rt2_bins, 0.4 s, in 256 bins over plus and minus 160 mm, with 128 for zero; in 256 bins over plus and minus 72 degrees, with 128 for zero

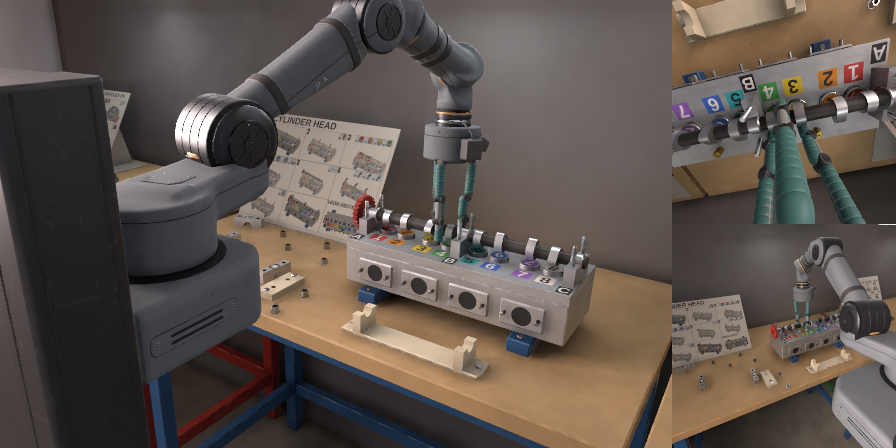R 649 -72 962, -9 -4 -100, -50 86 1, 38. Base. Camera -318 -538 1359, 75 56 -34, 60 -80 0

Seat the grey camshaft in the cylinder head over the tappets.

0 128 129 125 128 127 127 148 128 128 128
